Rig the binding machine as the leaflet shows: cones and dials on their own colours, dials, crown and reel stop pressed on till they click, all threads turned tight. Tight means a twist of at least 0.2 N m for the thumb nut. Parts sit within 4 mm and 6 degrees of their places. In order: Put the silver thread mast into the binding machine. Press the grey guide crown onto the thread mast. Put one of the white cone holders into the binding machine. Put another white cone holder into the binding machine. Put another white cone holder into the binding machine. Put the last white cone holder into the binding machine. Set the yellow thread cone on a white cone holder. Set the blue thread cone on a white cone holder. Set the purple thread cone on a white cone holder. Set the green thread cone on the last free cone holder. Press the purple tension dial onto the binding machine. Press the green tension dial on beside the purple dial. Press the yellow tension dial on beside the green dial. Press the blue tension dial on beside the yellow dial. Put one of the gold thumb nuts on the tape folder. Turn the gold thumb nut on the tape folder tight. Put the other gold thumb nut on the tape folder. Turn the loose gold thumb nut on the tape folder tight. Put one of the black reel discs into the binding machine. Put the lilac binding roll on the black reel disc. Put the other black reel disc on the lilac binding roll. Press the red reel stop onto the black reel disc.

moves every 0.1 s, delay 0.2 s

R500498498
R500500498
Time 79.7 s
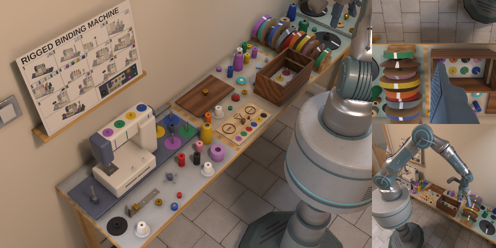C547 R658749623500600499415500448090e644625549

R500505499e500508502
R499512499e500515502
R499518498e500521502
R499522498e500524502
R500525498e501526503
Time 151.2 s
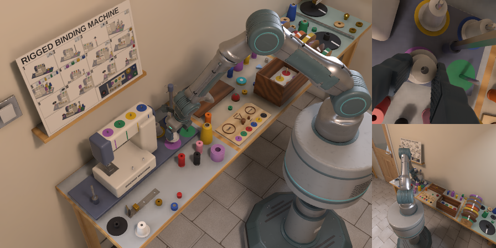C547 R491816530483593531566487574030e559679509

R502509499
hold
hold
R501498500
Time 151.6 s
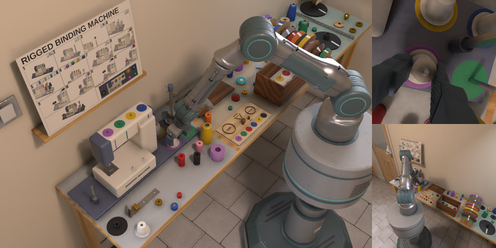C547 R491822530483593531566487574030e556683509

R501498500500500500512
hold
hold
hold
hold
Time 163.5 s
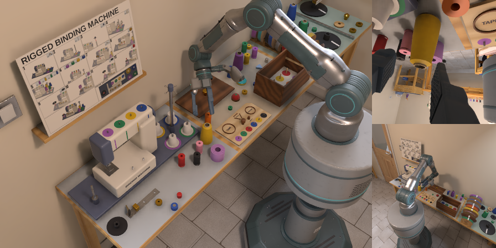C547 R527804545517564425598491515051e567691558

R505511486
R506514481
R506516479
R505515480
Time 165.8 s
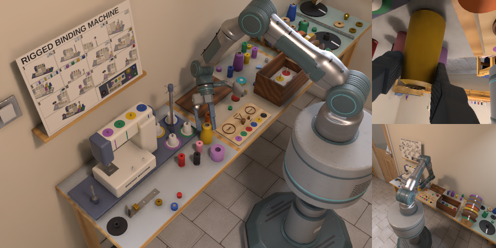C547 R529815532517563425599491515041e563694555

hold
R501492500
R500483501500501500500
R496468507500505500500
R490457514501509499500
R479451523501515499500
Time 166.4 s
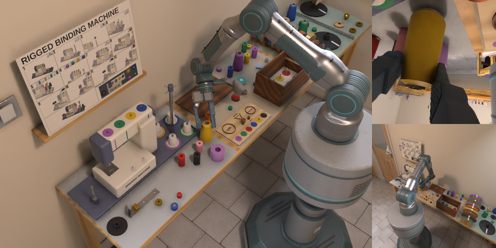C547 R528811533516564425599491513041e564692554

R468453528501519500500
R455464530501522501500
R443477528501523503500
R436489524501523505500
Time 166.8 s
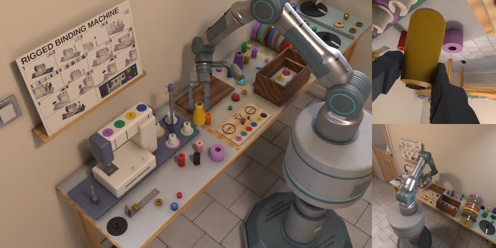C547 R515791544496566425599490487041e572680555

R433496518502521505500
R435499505502519505500
R440502491501515504500
R455504474499508501500
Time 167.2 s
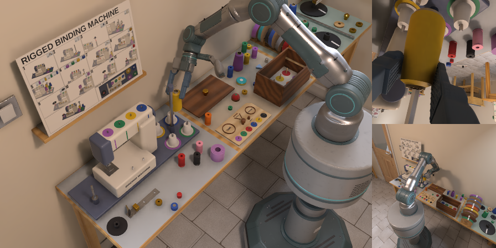C547 R491788552475566430592495462041e570684556

R472506463496502498500
R487505466496498498500
R496503477497497498500
R501501489
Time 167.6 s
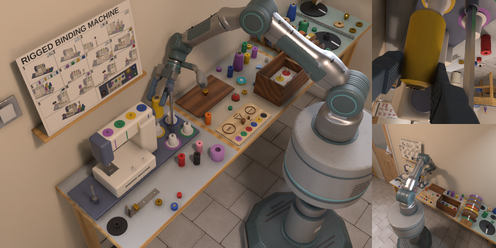C547 R474790542468565431588493453041e563690551

R502500495
hold
hold
hold
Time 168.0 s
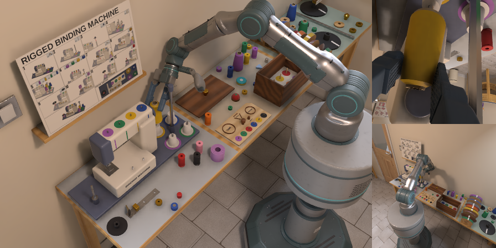C547 R474791537471564429589491455041e561692549

hold
R502499499
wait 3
R501504500
R501510500
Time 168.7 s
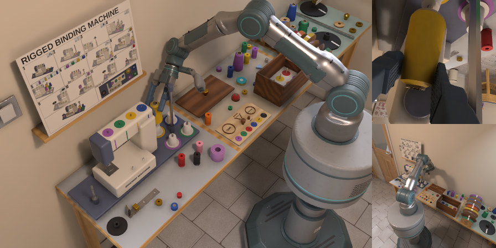C547 R474791537471564429589491455041e561692549

R501514500
R501516500
R502523499
R501528499
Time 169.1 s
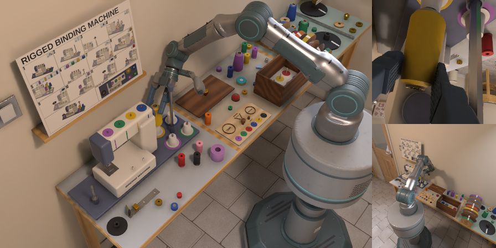C547 R474797537471564429589491456041e559696550

R501525500
R501518500
R502509500
hold
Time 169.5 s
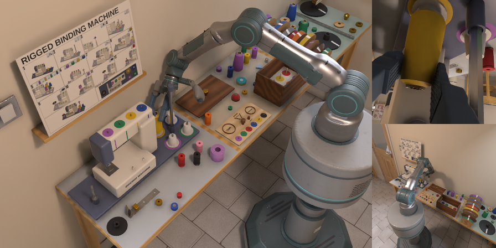C547 R474807537471564429589491456041e557701551

hold
hold
R501499499500500500510
R501499500500500500509
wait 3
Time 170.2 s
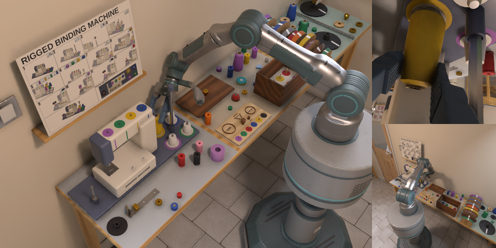C547 R474809537471564429589491455041e556703551

hold
R503496501
R506491505
R509486512500501500500
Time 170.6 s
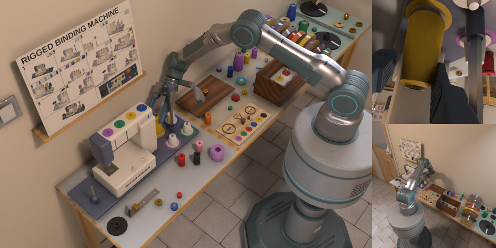C547 R474809537471564429589491455050e556703551

R509483518500503500500
R511481527500506500500
R517480537500511499500
R526479545500515496500
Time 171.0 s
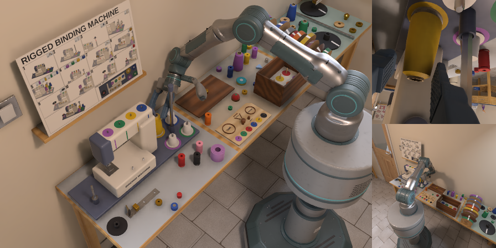C547 R476805542470564429588491454050e559700553

R535481550499519494500
R542484551499521493500
R546486551499522492500
R547487550498521491500
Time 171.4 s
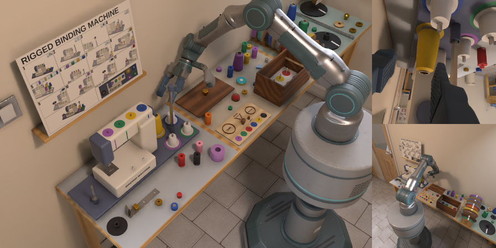C547 R488797562457566438574485434050e573686562

R547488550498521490500
R548488550498521490500
R548488549498522491500
R546489547498520491500
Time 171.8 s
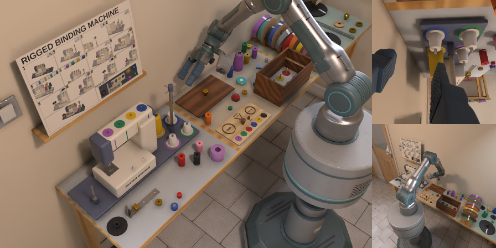C547 R504792580449569449551477417050e584678566

R541490542499518492500
R531492533499514493500
R521494521500509495500
R511497512500505497500
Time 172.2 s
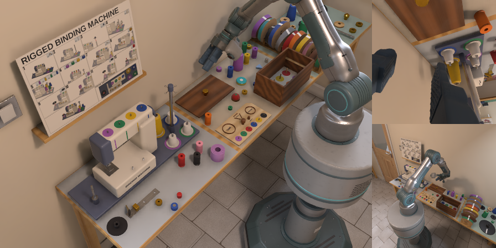C547 R523788600445574462522470407050e597671570

hold
R501499500
hold
hold
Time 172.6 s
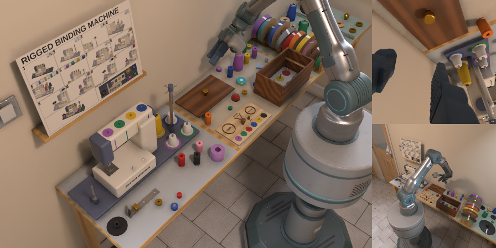C547 R529787606445577467512468406050e601669570

hold
hold
R500498499
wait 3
B501497500
B504487500
B508474500
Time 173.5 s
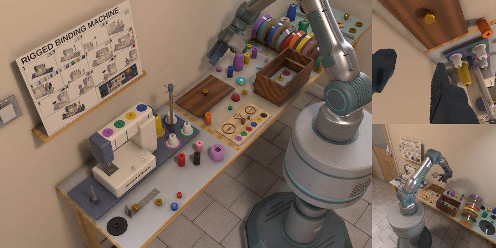C547 R529787606445577467512468406050e601669570

B511461500
B514450500
B516442500
B518438500
